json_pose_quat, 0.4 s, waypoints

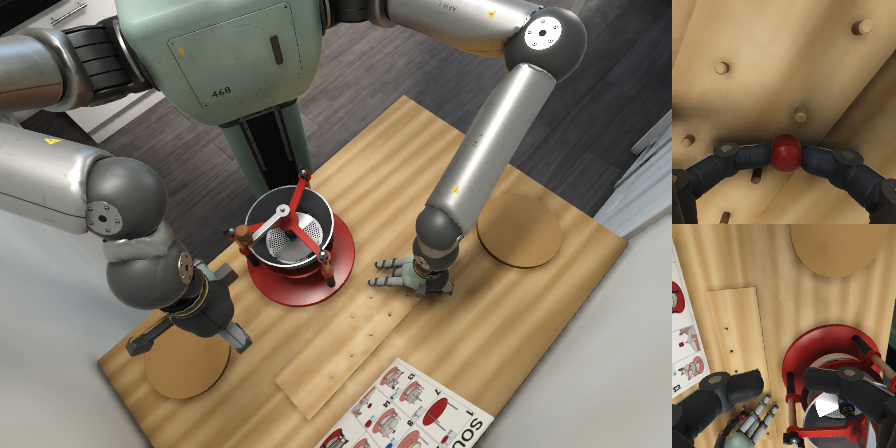R 515 -168 286, 0 0 -100, -92 -38 0, 26, tips 0 -23 129, 23 103 129, 0 21 131, -23 102 129. L 524 188 13, 0 0 -100, 64 77 0, 18, tips 0 20 130, 23 -99 132, 0 -16 131, -23 -102 129. Base. Camera 708 -19 873, -42 10 -90, 37 93 -7
{"right": {"position": [0.515, -0.168, 0.286], "rotation": [0.001, 0.832, -0.555, 0.001], "gripper": 0.026, "thumb": [0.000, -0.023, 0.129], "index": [0.023, 0.103, 0.129], "middle": [0.000, 0.021, 0.131], "ring": [-0.023, 0.102, 0.129]}, "left": {"position": [0.524, 0.188, 0.013], "rotation": [0.001, 0.340, 0.941, -0.001], "gripper": 0.018, "thumb": [0.000, 0.020, 0.130], "index": [0.023, -0.099, 0.132], "middle": [0.000, -0.016, 0.131], "ring": [-0.023, -0.102, 0.129]}, "base": [0.000, 0.000, 0.000]}

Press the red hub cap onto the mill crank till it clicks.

{"right": {"position": [0.515, -0.168, 0.285]}, "left": {"position": [0.525, 0.187, 0.019], "gripper": 0.001, "thumb": [0.000, -0.002, 0.114], "index": [0.023, -0.091, 0.138], "middle": [0.000, 0.017, 0.104], "ring": [-0.023, -0.093, 0.137]}, "base": [-0.001, 0.000, 0.000]}
